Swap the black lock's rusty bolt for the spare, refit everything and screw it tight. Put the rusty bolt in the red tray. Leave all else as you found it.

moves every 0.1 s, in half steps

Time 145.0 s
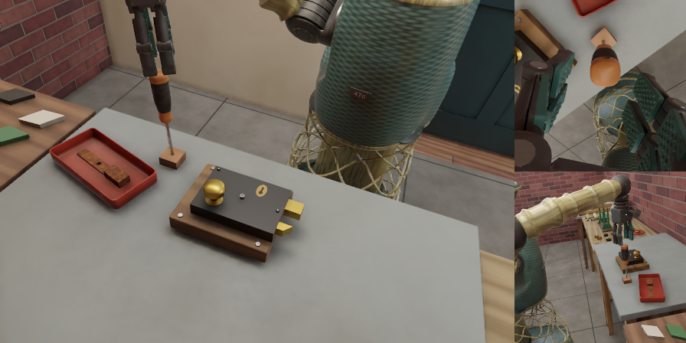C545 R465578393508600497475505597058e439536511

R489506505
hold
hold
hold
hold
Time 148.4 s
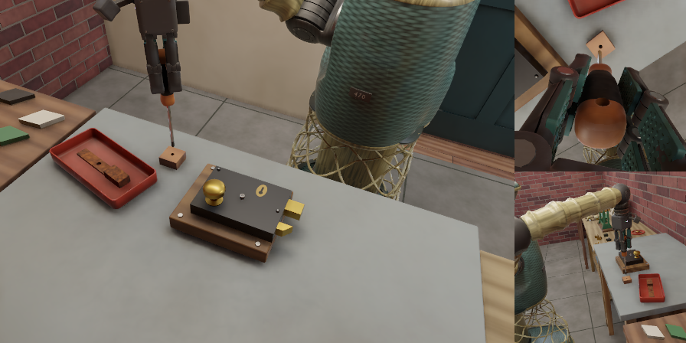C545 R468586391502600499473501596030e438537509

R527488494501474502500
R552480486501450502500
R581474467499426503500e515490445
R599472447498408501500e522490419
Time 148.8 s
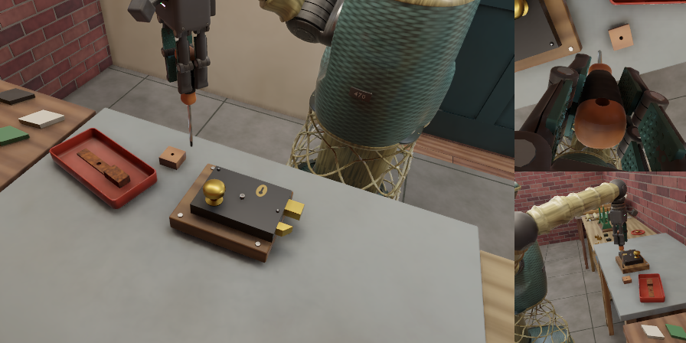C545 R481582387501600500435500576030e440535502

R600478427500402500500e529490401
R593482415500404500500e535496390
R579486405498402501500e536506385
R564490403498404501500e537514391
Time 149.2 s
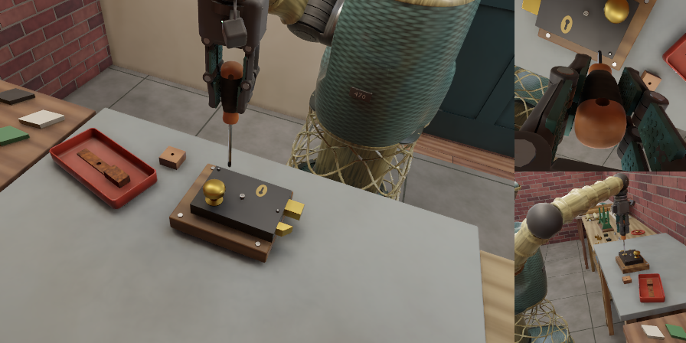C545 R499578368500600501401500513030e448534479

R542494414498414501500e532518409
R524496433497434499500
R508496464497462499500
R500498488
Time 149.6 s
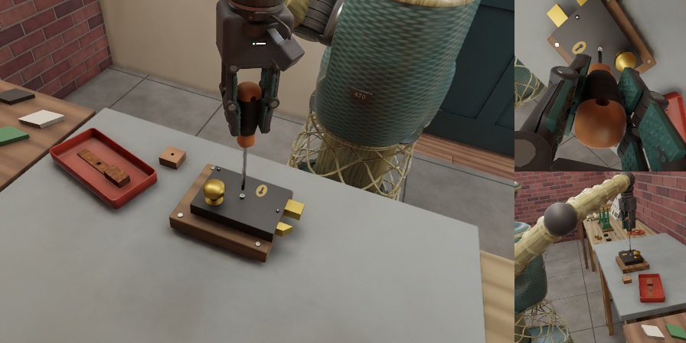C545 R504578356500600500404500473030e453537464

hold
hold
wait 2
R503502501
R503508501
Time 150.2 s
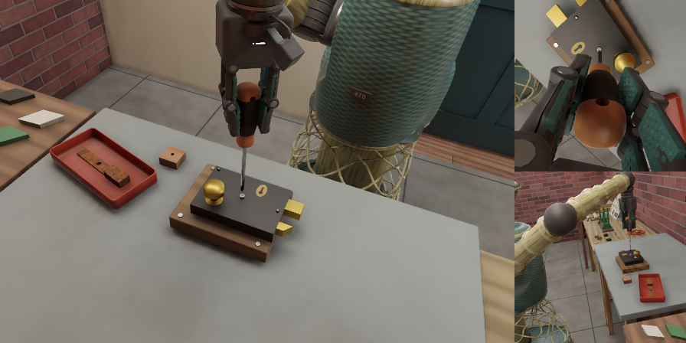C545 R504578356500600500404500473030e453538464

R503514501
R502516499
R500512500
R501508502
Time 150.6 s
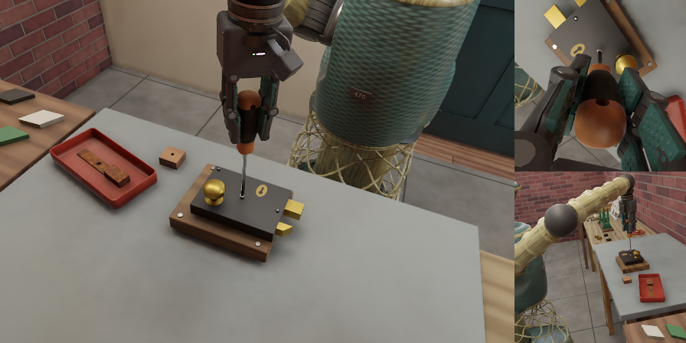C545 R504581356500600500404500473030e453538464

hold
hold
hold
R502504499500544500500e504492502
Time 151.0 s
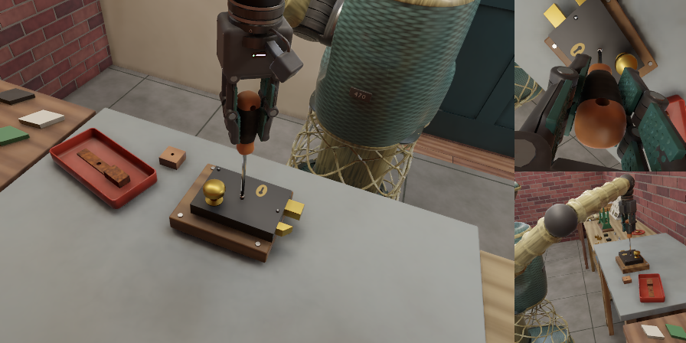C545 R504581356500600500404500473030e452538464

R502506499500590500500
R502506499500608500500
R502506499500610500500e520464513
R502508499500610500500
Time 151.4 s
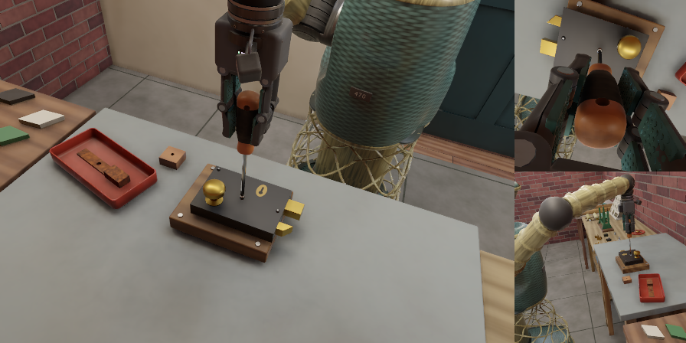C545 R504581357500600500410500544030e456532467

R502508499500610500500e524464511
R502508499500612500500e526462512
R501506497500616500500e533458510
R501506497501616502500
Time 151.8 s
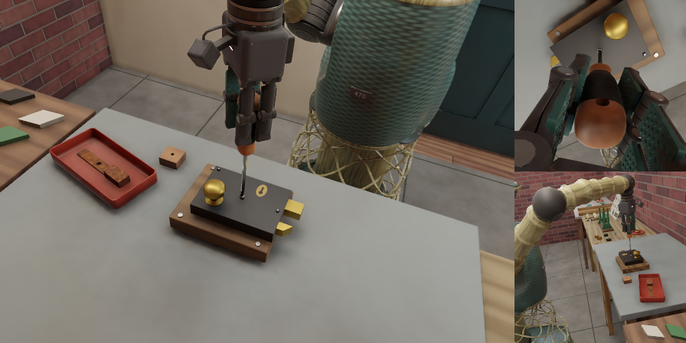C545 R504582356501600500461500592030e462523469

R501506497501616502500e541454509
R502506499501602502500
R500504500501560502500
R500504500501520502500
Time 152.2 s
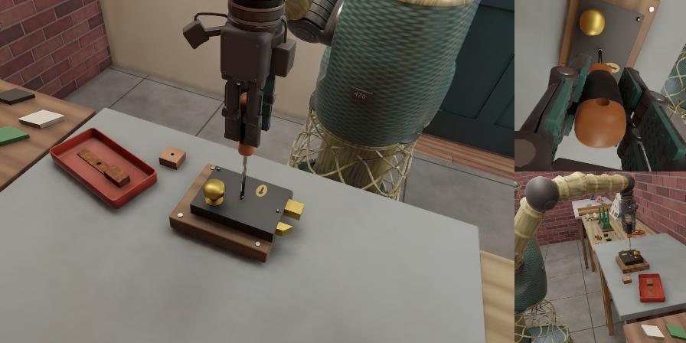C545 R505582356501600500537500593030e469515471

hold
hold
R502506499501548502500e519484500
R503508498501596502500
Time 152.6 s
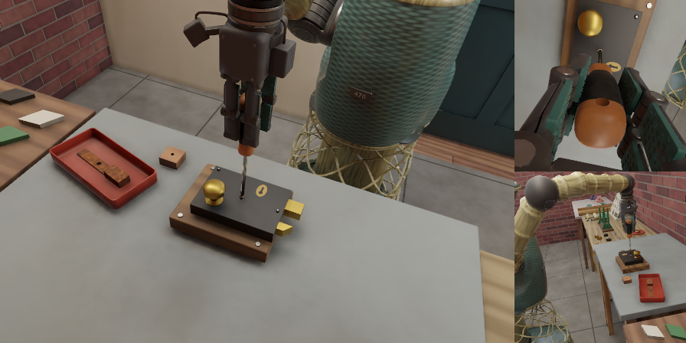C545 R505582356501600500549500587030e470514471

R503508498501618502500
R502508499501620502500e562452504
R499508498502622499500e563456502
R499508498502624499500e569456501
